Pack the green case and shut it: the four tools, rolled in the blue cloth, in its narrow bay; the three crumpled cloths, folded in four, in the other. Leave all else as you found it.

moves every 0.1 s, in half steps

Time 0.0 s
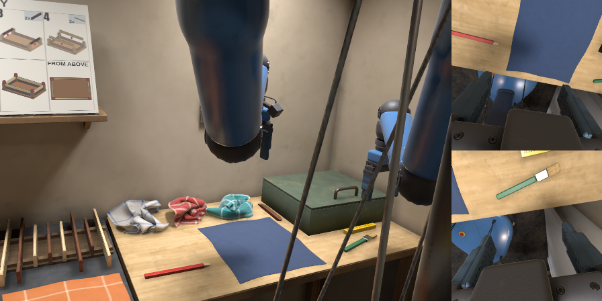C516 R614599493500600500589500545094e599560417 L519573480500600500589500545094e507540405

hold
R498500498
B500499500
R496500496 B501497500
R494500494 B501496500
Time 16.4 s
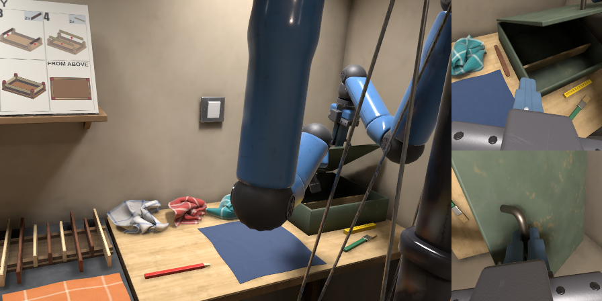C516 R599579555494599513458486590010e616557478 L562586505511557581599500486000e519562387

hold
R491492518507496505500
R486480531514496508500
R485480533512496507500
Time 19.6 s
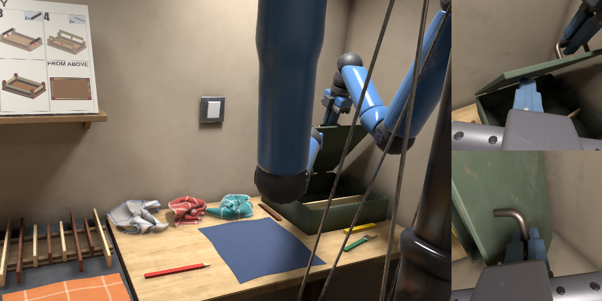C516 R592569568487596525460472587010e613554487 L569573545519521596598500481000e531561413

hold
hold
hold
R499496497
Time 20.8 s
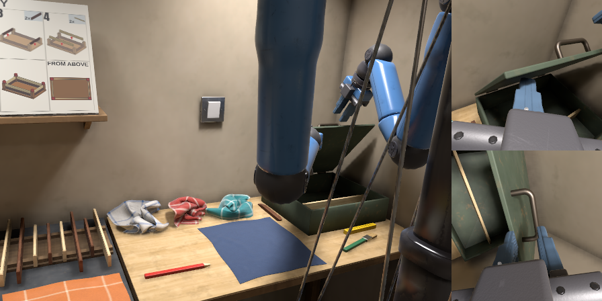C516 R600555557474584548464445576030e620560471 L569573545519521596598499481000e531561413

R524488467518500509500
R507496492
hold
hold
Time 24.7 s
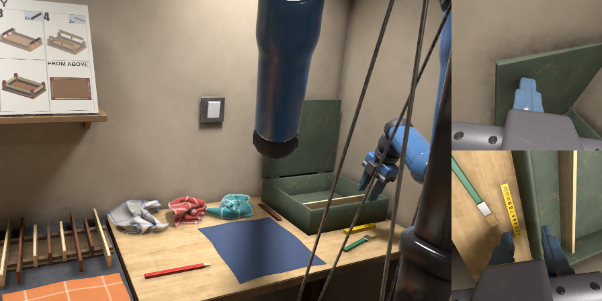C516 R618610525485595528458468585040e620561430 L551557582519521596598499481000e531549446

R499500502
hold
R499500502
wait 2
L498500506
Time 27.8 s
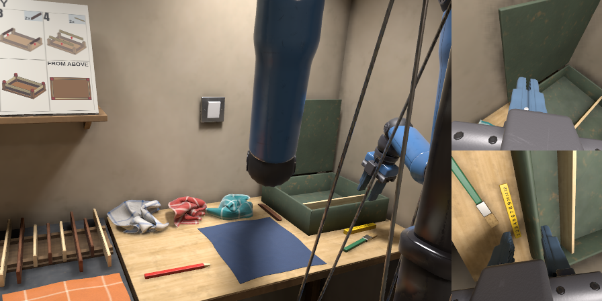C516 R617610526485595528458468585040e620561430 L546563554527542587594509467008e527559426

L467528420478516517500
L465528419478514517503
L458536421478514517500
L451548424479516515500
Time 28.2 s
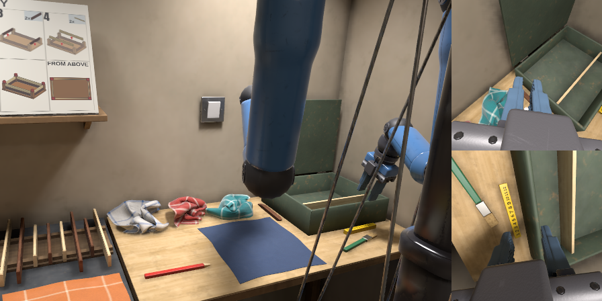C516 R618610526485595528458468585040e620561430 L538570536529559575588515454013e524561416

L447552427481514516500
L447552429481514516505
L447552427478514517500
R500504500498500499494 L445552426478514517500
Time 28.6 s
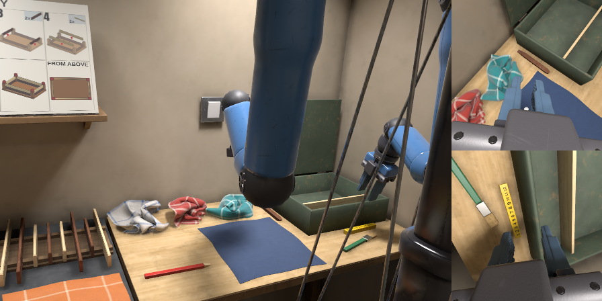C516 R618610526485595528458468585040e620561430 L526582520529573562580517442018e523562409

R504522495491498494500 L445552426479514515500
R506542491485498490487 L445552426479514515505
R504550489481498488500 L445552426480514518500
R504550491480498490500 L445552426480514518500
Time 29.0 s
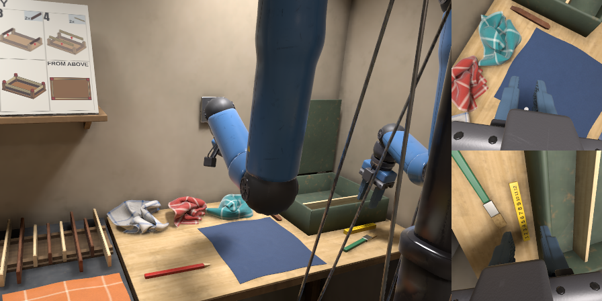C516 R618618524491598518455480587030e621562434 L514593503526585547571516431023e524563403

R501546496488498493500 L445550426479514515500
R499542504 L445550426479514515505
R498540506 L446550425478514517500
R498538506 L446550425478514517503
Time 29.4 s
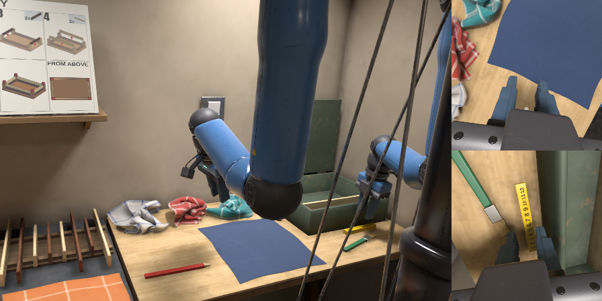C516 R618628524494599513454486587027e621562437 L502605487519593530560513421028e526563398

R496538505 L444548426480514518500
R495538507 L444548426480514518500
R498532506 L445548426479514515500
R499524504 L444548426479514515505
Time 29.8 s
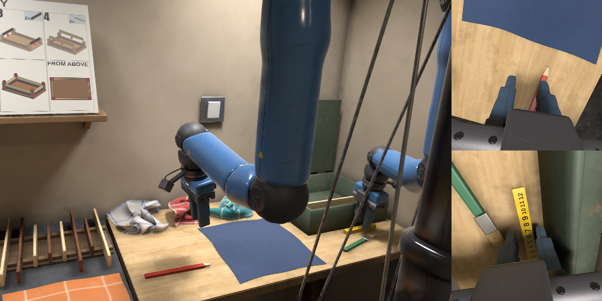C516 R618636526494599513454486587027e621562440 L490615470510599513550506414031e527563396

R499520502 L444548426480514518500
R499518502 L448544432481514516500
R499510502 L468526457487508510500
hold
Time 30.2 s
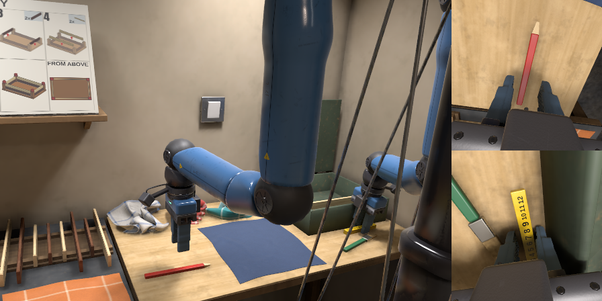C516 R617640526494599513454486587027e622562441 L480624456501600500541500409036e529563394

R500500500
L499500502499500502500
hold
L500504500500500500496
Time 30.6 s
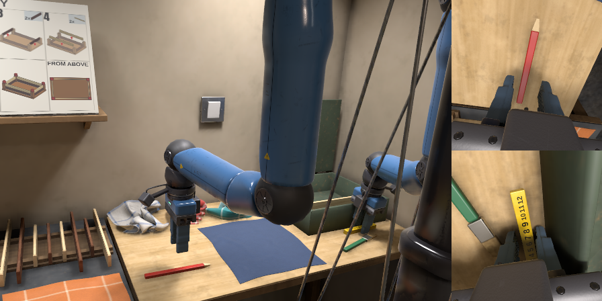C516 R617640526494599513454486587027e622562441 L479624456500600500541499409036e529563394

L500524500500502500500
L500546500500502500492
L498556499502502501500
L498556499
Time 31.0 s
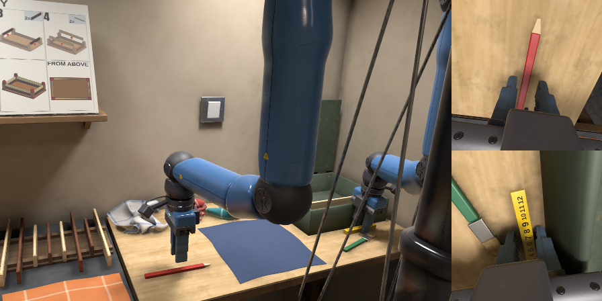C516 R617640526494599513454486587027e622562441 L479633456500600500540500408028e529563395

L500540500
L500522500
L500516500
L500514500
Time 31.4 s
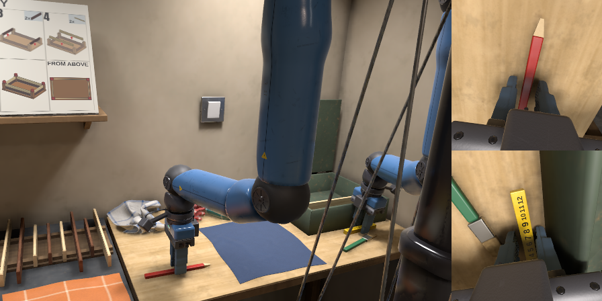C516 R617640526494599513454486587027e622562441 L479640456500600500540500408028e528563396

L500508500
hold
hold
R500500500500500500473 L500500500500500500472
hold
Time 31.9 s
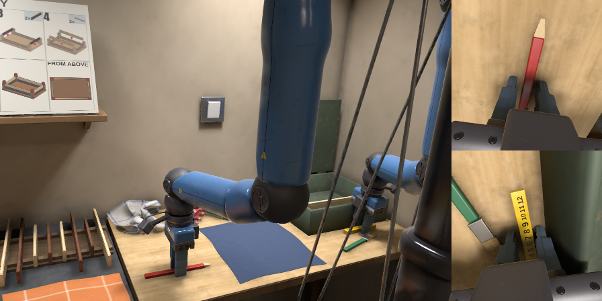C516 R617640526494599513454486587027e622562441 L479641456500600500540500408028e528563396

hold
hold
hold
hold
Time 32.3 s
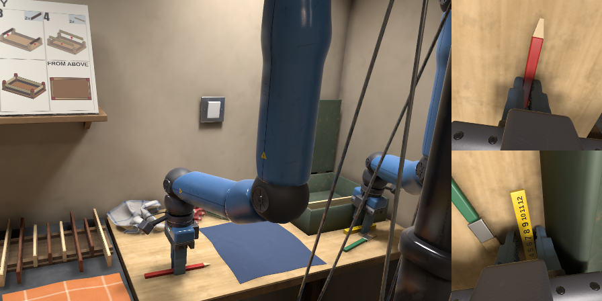C516 R617640526494599513454486587023e622562441 L479641456500600500540500408012e528563396

hold
hold
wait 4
L501498498
hold
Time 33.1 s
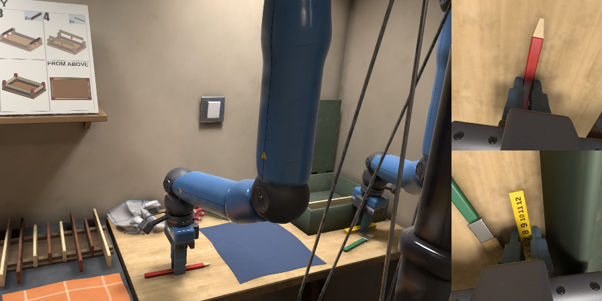C516 R617640526494599513454486587015e622562441 L479641456500600500540500408012e528563396

hold
hold
R501482496 L500480500
R503466493 L500460500
R506460491 L501454498
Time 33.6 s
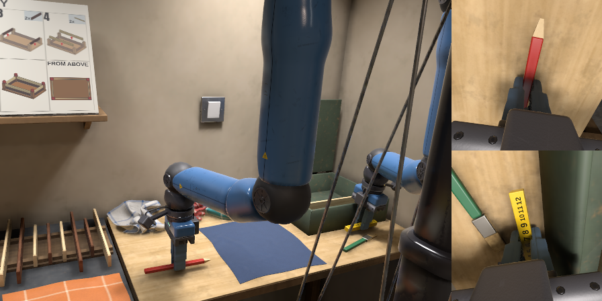C516 R618636526494599513454486587015e621562440 L479637456500600500540500408012e528563395

R502460490 L504458501
R486456481498502499500 L509470514
R471452475496504499500 L517482528
R464450473494504500500 L520486536
